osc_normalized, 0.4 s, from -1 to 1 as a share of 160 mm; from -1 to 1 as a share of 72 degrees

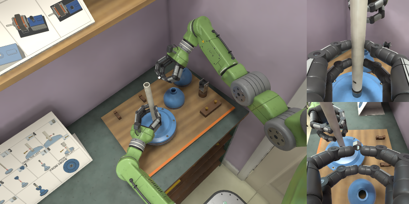R 619 -105 1096, 4 82 -58, 100 -4 1, 7, tips 18 -12 130, 18 12 131, -18 6 131, -18 -6 131. L 560 6 1043, 51 -86 0, -86 -51 0, 15, tips 19 15 146, 18 -16 146, -18 -16 146, -18 16 145. Base. Camera 130 231 1786, 50 -28 -82, -63 -77 -12

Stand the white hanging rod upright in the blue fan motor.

[0.000, 0.000, 0.000, 0.000, 0.000, 0.000, 1.00, 0.000, 0.000, 0.000, 0.000, 0.000, 0.000, 0.000, 0.000, 0.000, 0.000, 0.000, 0.000, 0.004, -0.001, -0.051, 0.000, 0.000, 0.000, 0.95, 0.001, 0.195, 0.105, 0.000, -0.253, 0.170, 0.000, -0.262, 0.165, 0.000, 0.247, 0.160, 0.000, 0.000, 0.000]
